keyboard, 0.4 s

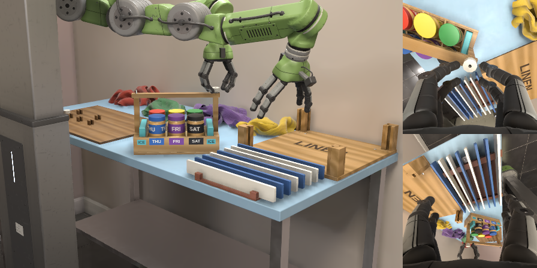R 210 309 1347, -16 94 31, -89 0 -46, 126, tips 18 -74 147, 18 74 147, -18 74 147, -18 -74 147. L 53 321 1690, 0 100 0, 95 0 32, 36, tips 18 26 147, 18 -26 147, -18 -26 146, -18 26 146. Base. Camera 532, 0 27 96, 100 0 0

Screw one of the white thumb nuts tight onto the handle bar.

L> d10 f1 w10 q45 x1
